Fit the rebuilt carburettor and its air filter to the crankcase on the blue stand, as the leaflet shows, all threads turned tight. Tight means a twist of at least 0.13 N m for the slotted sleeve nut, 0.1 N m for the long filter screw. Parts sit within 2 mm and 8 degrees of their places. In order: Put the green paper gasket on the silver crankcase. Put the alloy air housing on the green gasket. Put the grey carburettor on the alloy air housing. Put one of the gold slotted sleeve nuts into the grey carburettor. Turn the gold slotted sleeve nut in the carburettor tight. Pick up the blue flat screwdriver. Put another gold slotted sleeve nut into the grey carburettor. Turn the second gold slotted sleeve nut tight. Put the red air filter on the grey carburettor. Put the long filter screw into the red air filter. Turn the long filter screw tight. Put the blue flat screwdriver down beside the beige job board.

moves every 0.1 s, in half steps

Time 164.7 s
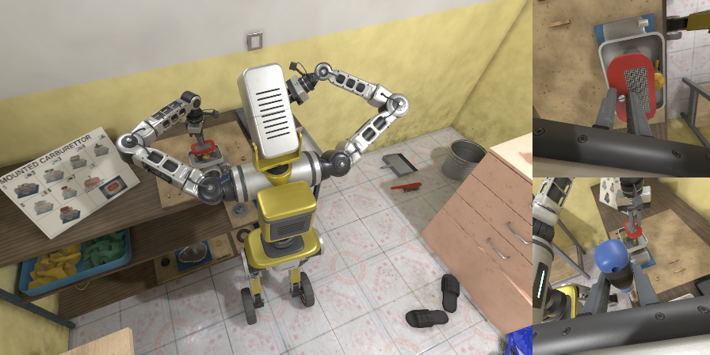C550 R507662480419556483480501598032e616654465 L428710481500600500507500400016e388659421

L500500500500382500500e503488497
L500500500498382501500
L500500500498382501500e506484498
L500500500500380500500
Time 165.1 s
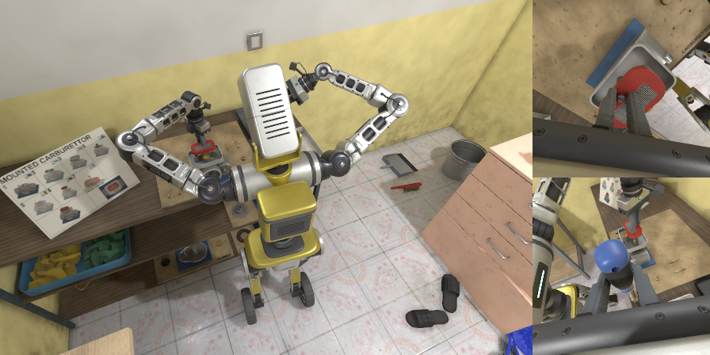C550 R507662480419556483480501598032e616655465 L428710481500600500582500443016e389656421

L500498500500380500500
L500500500500382500500e505484496
L500500500500382500500
L500500500500382500500
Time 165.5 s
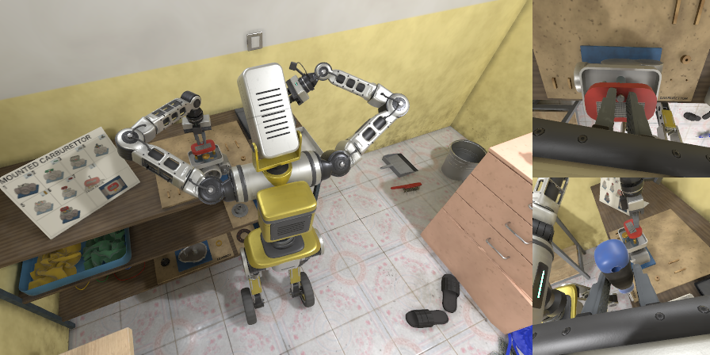C550 R507662480419556483480501598032e616654465 L428710481500600500598500517016e390653420

L500500500500382500500e507482496
L500500500500380500500
L500500500500380500500
L500500500498382501500e509482498
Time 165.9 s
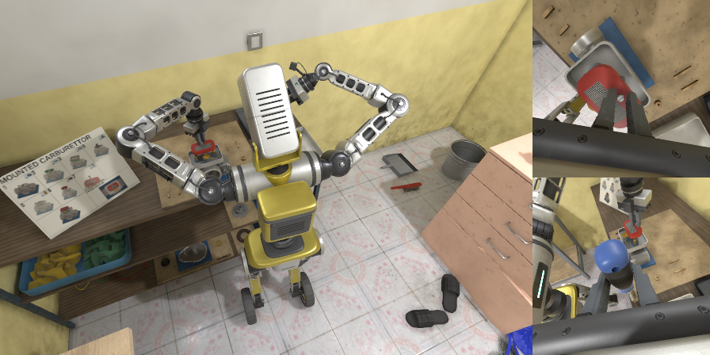C550 R507662480419556483480501598032e616654465 L428710481500600500548500588016e391650419

L500500500498382501500e504490499
L500500500500382500500
L500500500500382500500
L500500500501390502500
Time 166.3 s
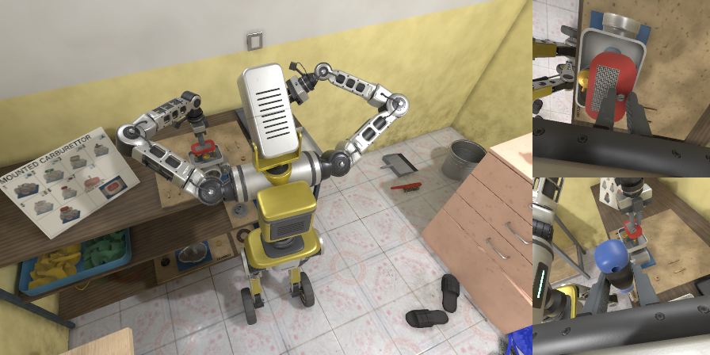C550 R507662480419556483480501598032e616654465 L428710481500600499453501588016e392648419

L500500500500430500500
L500500500500474500500
hold
hold
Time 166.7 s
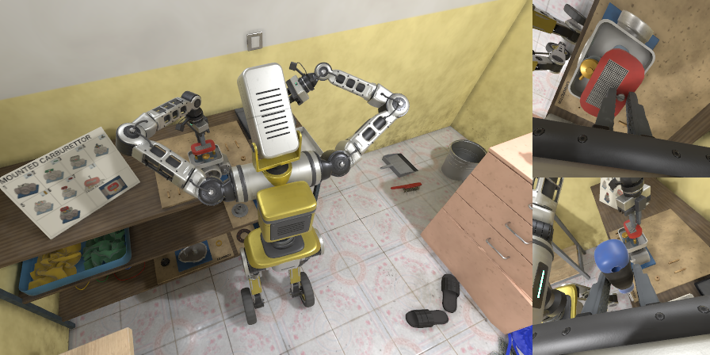C550 R507662480419556483480501598032e616654465 L428710481500600500435500576016e393647419

L502500499500550500484
L502500499500600500500e494512502
L500500500500618500500
L500500500500618500500
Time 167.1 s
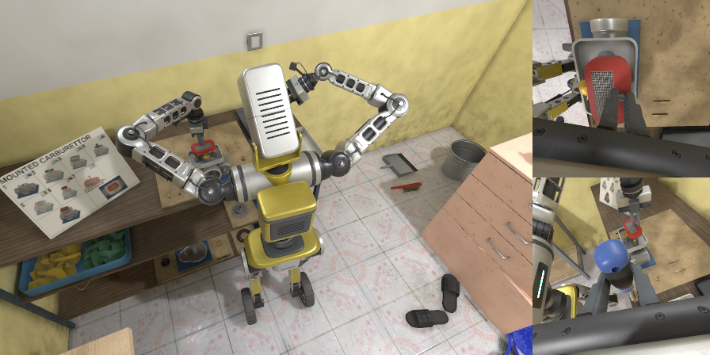C550 R507662480419556483480501598032e616654465 L428710481500600500500500600009e391650420

L500500500500618500500e494516502
L500500500500620500500
L500500500500620500500e494514502
L500500500500618500500
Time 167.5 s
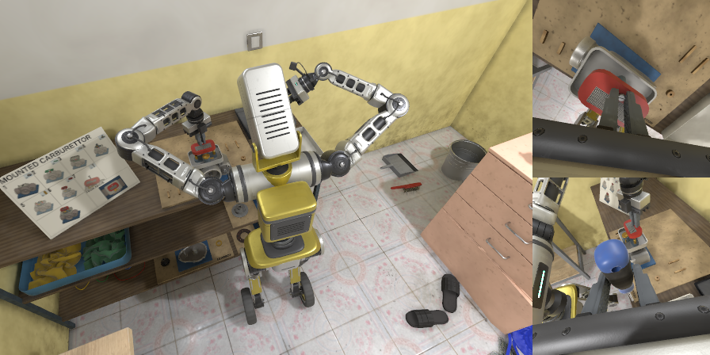C550 R507662480419556483480501598032e616655465 L428710481499600500570500571009e390653420

L500500500500618500500
L500500500500618500500e496512501
L500500500500618500500
L500500500500620500500
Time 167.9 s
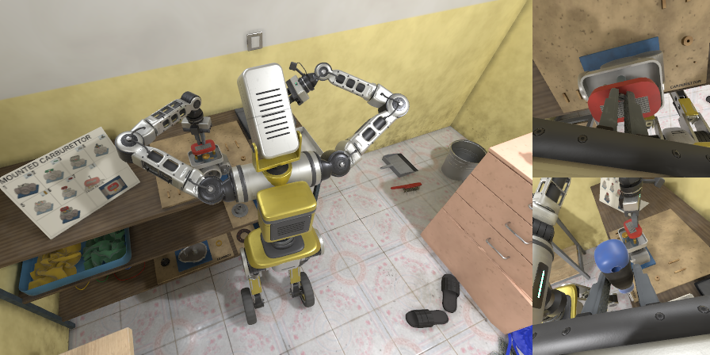C550 R507662480419556483480501598032e616655465 L428710481500600500598500479009e389657420

L500500500500620500500e497510503
L500498500500618500500
L500498500500618500500
L500498500500620500500e497510503
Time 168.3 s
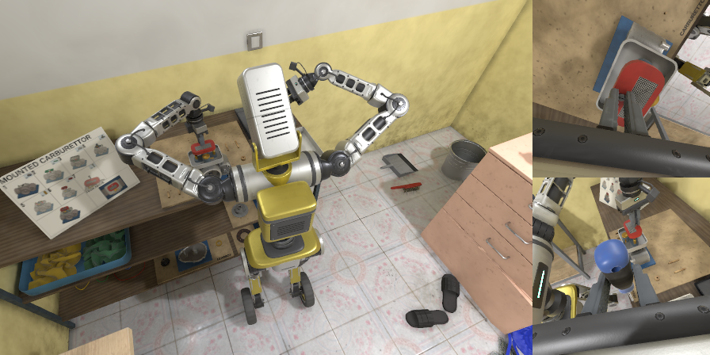C550 R507662480419556483480501598032e616655465 L428710481500600500545500411009e388660421

L500498500500620500500
L500498500500618500500
L500498500500618500500e498508501
L500498500500618500500
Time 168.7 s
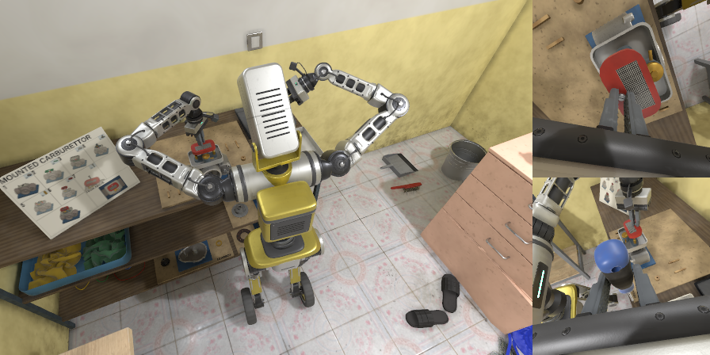C550 R507662480419556483480501598032e616655465 L428710481500600500458500409009e387662422

L500498500500618500500
L500498500500620500500e498506501
L500498500500620500500
L500498500500618500500
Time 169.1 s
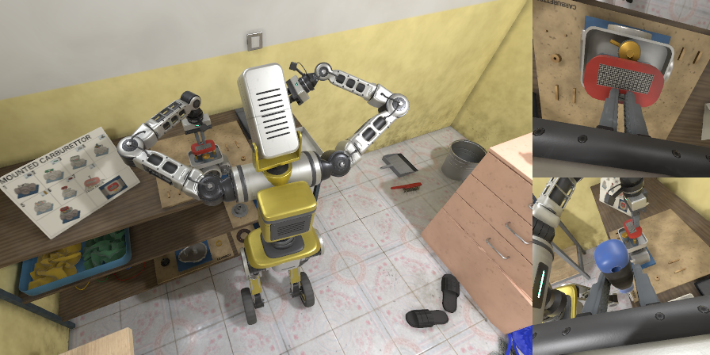C550 R507662480419556483480501598032e616655465 L428710481500600500403500476009e387664423

L500498500500618500500e498506501
L500498500500610500500
L500498500500570500500
hold
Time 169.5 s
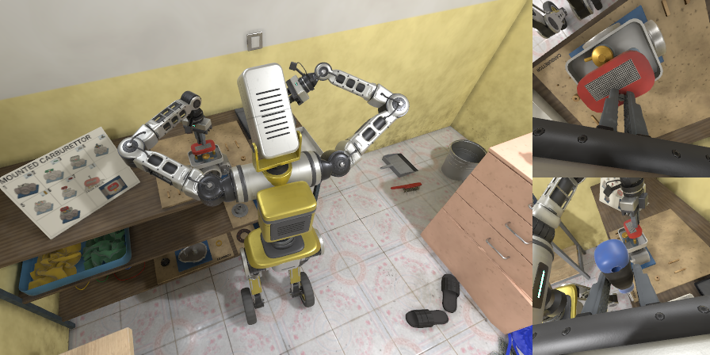C550 R507662480419556483480501598032e616655465 L428710481500600499408500538009e387666423

hold
hold
L499498498500450500510
L499498498501402502506e500488494
